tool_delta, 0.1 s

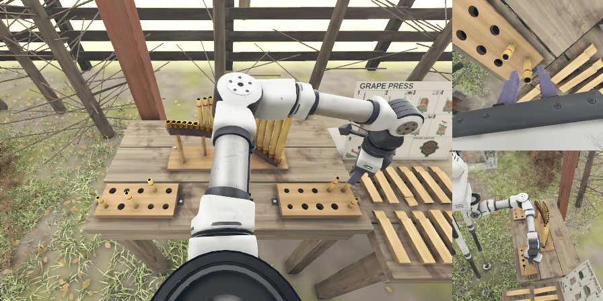R 381 523 357, 1 100 0, 56 0 83, 32. Base. Head 0 49. Camera 630, 0 75 66, 100 0 0

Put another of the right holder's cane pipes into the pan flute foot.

R500500510500500500500
